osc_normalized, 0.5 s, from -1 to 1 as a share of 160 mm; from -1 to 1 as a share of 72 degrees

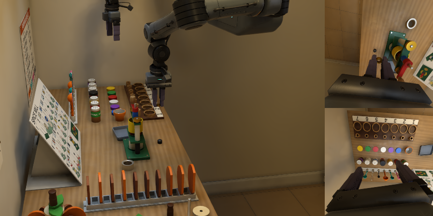R 361 -534 344, 0 0 -100, 0 100 0, 94. L 367 21 204, 0 0 -100, 97 -24 0, 17. Base. Camera 1014 1463 868, -38 -83 -40, -91 41 1

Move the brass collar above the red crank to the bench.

[0.000, 0.000, 0.000, 0.000, 0.000, 0.000, -1.00, -0.089, 0.022, -0.709, 0.000, 0.000, 0.000, 1.00, 0.000, 0.000, 0.000]
